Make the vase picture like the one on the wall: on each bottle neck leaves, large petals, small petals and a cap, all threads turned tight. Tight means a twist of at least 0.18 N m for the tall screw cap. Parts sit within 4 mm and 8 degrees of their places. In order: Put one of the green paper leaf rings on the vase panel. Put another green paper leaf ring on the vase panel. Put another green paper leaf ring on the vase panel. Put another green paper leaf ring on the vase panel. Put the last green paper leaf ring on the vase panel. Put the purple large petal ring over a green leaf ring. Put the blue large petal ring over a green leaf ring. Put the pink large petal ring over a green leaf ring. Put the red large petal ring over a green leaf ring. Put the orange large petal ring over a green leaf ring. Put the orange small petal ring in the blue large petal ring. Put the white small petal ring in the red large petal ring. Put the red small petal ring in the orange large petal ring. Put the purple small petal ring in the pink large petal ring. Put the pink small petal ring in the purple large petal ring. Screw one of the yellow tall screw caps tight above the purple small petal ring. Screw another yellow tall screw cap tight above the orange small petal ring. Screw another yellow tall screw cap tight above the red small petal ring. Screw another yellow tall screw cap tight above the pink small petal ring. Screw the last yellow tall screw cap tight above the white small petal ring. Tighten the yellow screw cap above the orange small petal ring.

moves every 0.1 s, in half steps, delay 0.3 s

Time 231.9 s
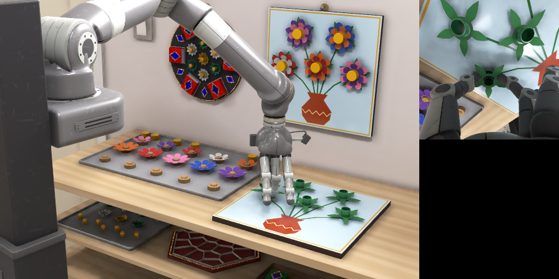C519 R545672647500600497506497400036t500468676i530619662m500527678r470614665e469542663

hold
hold
Rt500501500m500498500
Rt500501500m500499500
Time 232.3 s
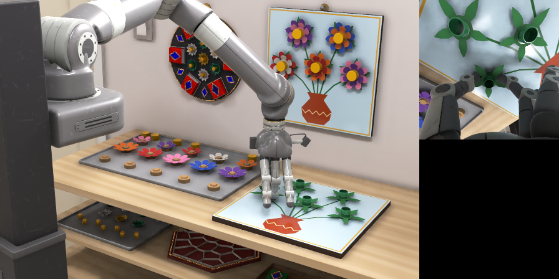C519 R545674647500600497506497400036t500468676i530619662m500527678r470614665e470543663

Rt500498500m500501500
Rt500497500m500503500
Rt500496500m500504500
Rt500492500i500502499m500510500r500503498
Rt500485500i500504497m500517500r500507495
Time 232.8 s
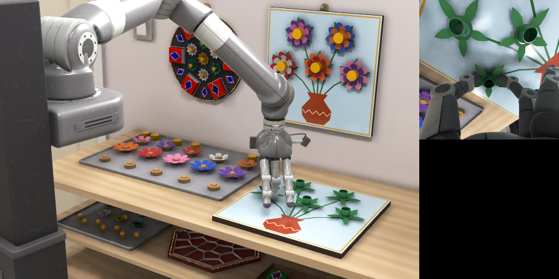C519 R545674647500600497506497400038t500467676i530619662m500528678r470614665e470543663

Rt500481500i500505496m500520499r500508494
Rt500486500i500504496r500507495
Ri500503497r500505496
Ri500503497
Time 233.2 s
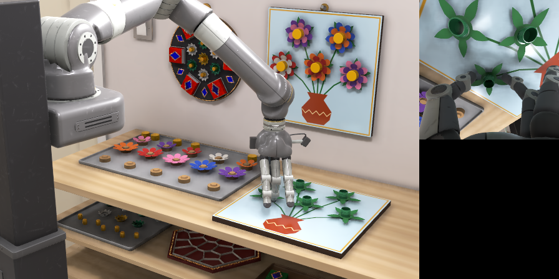C519 R545674647500600497506497400061t500457676i530621661m500541679r470618662e470543663

Rm500501500
R501496498i500505496r500502498
R501490498
R500476500i500503497
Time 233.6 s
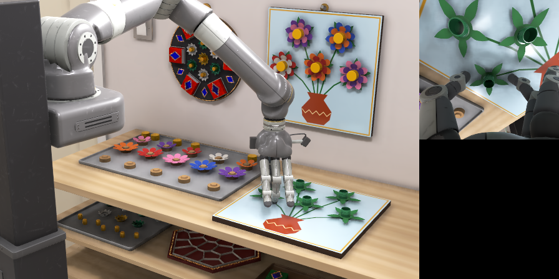C519 R545674647500600497506497400083t500447676i530621660m500552678r470623659e470543663

R497462501e484478503
R492452512500492500500
R481448532500478500500
R469458555500462500500
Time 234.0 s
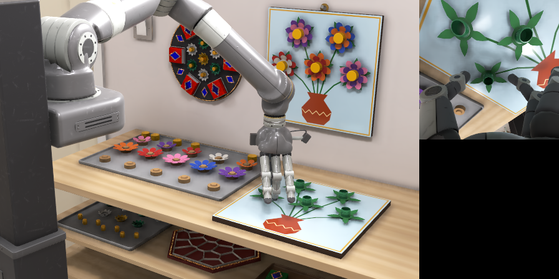C519 R545670646500600497506497400083t500446676i530625657m500552678r470622659e469541662

R459478573500448500500
R454492582499440502500
R453498583501438503500
R454502582502438501500
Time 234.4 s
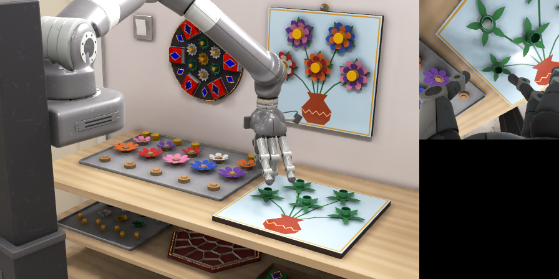C519 R540660656501600497528497404083t500446676i530625656m500552678r470622659e462532663

R453502583502438501500e465492509
R455508578500438500500
R459518571500438500500
R469526555502438501500
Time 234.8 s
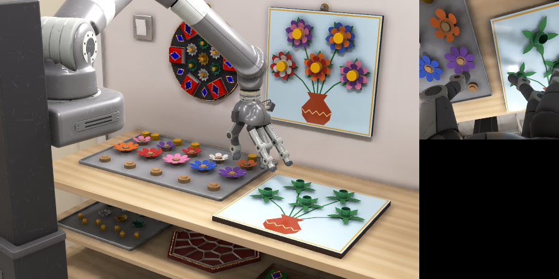C519 R530660674501600498570498428083t500446676i530625656m500552678r470622659e454528665

R480530535503438499500
R487530519501446498500
R495522509500462500500
R499514502500478500500
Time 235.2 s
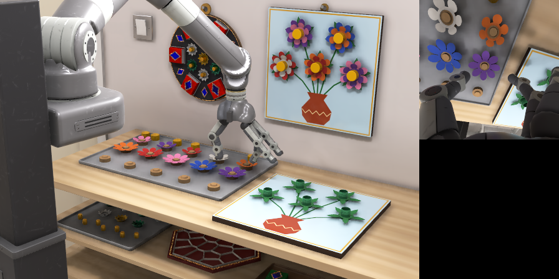C519 R522664688502600499595498470083t500446676i530625656m500552678r470622659e451528666

hold
hold
R501500498502500501500
hold
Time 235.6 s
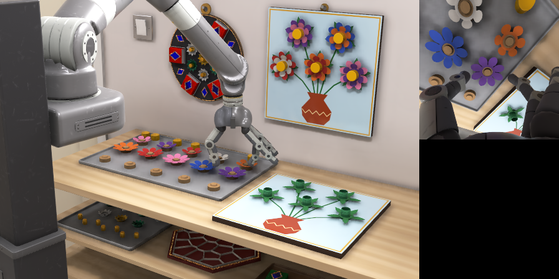C519 R521669690503600500600497496083t500446676i530625656m500552678r470622659e453529666

hold
R496508499
R494520498498502499500
R497526497
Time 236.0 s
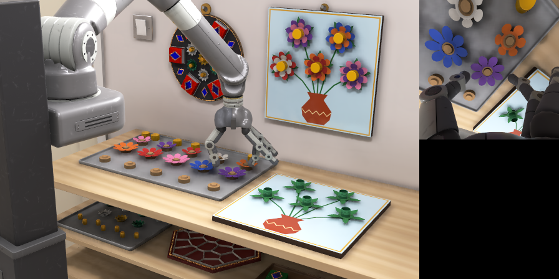C519 R521669690503600500600497496083t500446676i530625656m500552678r470622659e454529666

R498526499
R501522498
R501516498
R500508500
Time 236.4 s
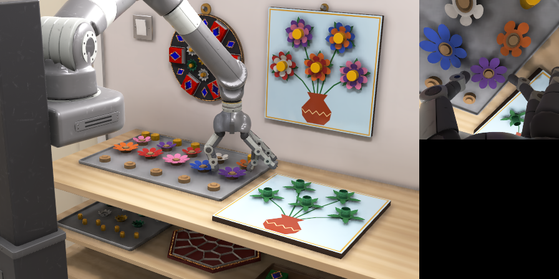C519 R520673690503600499600497495083t500446676i530625656m500552678r470622659e454532666

hold
hold
Rt500504500m500496500
Rt500505500m500495500
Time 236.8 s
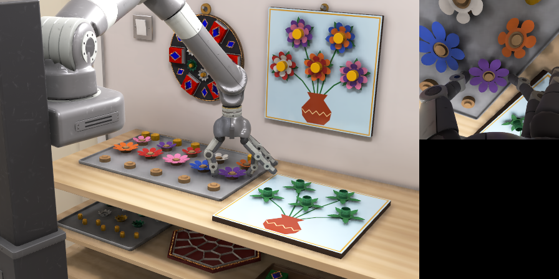C519 R520676689503600499600497495083t500446676i530625656m500552678r470622659e455534667

Rt500505500m500495500
Rt500505500m500495500
Rt500505500m500495500
Rt500505500m500495500
Rt500502500i500498502m500497500r500501499
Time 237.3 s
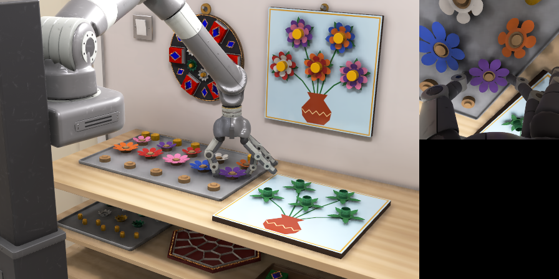C519 R520676689503600499600497495074t500450676i530625656m500548678r470622659e455534667

Ri500494505m500497500r500499500
R500498500i500493506r500498501
R500492500i500494505r500499501
R500484500i500495504
R503472499
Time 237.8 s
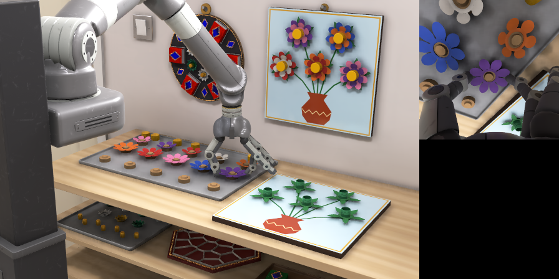C519 R520676689503600499600497495071t500452676i530622660m500547678r470619662e455534667

R506460496
R519450487499502502500i500498501
R539444479e510472484
R565454465500502500500e529484482
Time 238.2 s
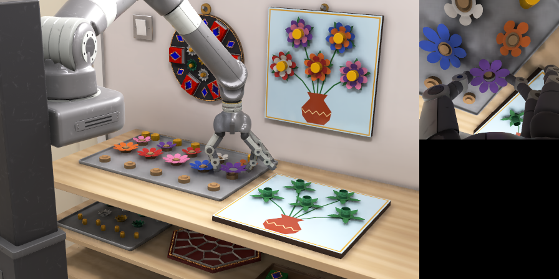C519 R520671689503600500600497495071t500452676i530616664m500547678r470619662e455531666

R584470456500502500500e550496477
R595486449500504500500e563512475
R596496448e568522474
R596502448500504500500e568528472
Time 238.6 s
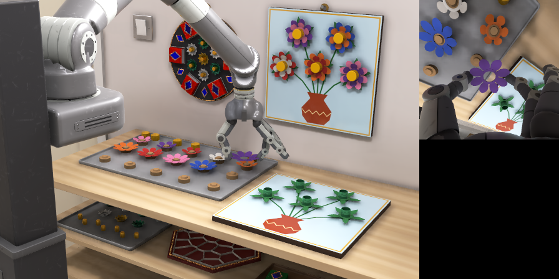C519 R531661683503600500600497494071t500452676i530614665m500547678r470619662e457526663

R595504449e567530470
R583510454500502500500e560534472
R570514462500504500500e548536476
R549520472501504498500
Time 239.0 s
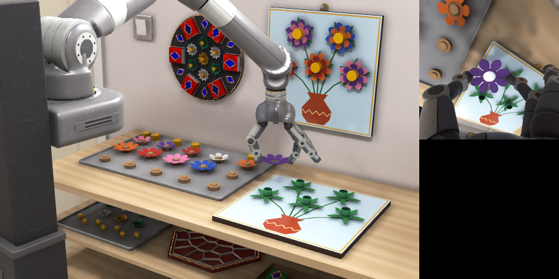C519 R552660672502600499600498491071t500452676i530614665m500547678r470619662e472530657

R534524482501504498500
R518524491
R505518497
R500508500
